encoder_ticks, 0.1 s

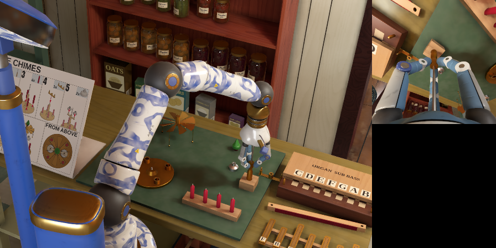R joints 13 42 -37 83 27 64 -138, 483 -317 108, -1 0 -100, 12 99 0, 14, tips 0 -15 147, 13 8 147, -13 8 146. Torso joints 498. Base. Camera -922 -375 1246, 80 15 -59, 21 -98 4
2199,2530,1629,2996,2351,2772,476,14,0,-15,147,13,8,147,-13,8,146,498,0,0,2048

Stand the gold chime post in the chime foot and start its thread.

2199,2530,1629,2996,2351,2772,475,0,0,-1,139,-5,-3,135,4,-2,135,498,0,0,2048
